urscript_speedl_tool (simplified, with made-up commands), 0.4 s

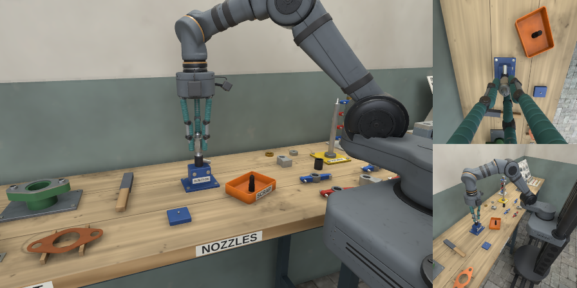R -55 230 682, 0 100 0, 88 0 -47, 26. Base. Camera 354, -1 32 95, 100 2 0

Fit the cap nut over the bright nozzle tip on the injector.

speedl(in_tool([0.000, 0.000, 0.001, 0.01, 0.02, 2.02]), a=5)
rq_move(222)
set_base([0.000, 0.000, 0.000])
